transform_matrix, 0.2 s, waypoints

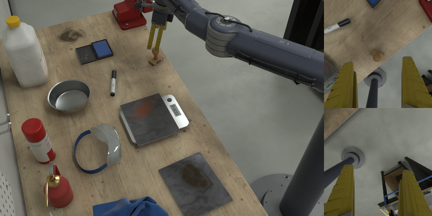R 374 -550 227, 0 0 -100, 0 -100 0, 110. L 757 -115 121, 17 1 -99, 7 -100 0, 110. Camera 383 996 1053, 20 -62 -76, -96 -28 -2
right matrix: 1.000 -0.001 0.002 0.374 -0.001 -1.000 -0.001 -0.550 0.002 0.001 -1.000 0.227; gripper: 0.110
left matrix: 0.983 0.073 0.168 0.757 0.071 -0.997 0.014 -0.115 0.169 -0.002 -0.986 0.121; gripper: 0.110

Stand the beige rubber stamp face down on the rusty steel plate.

left matrix: 0.982 0.073 0.173 0.757 0.071 -0.997 0.013 -0.114 0.174 -0.001 -0.985 0.121
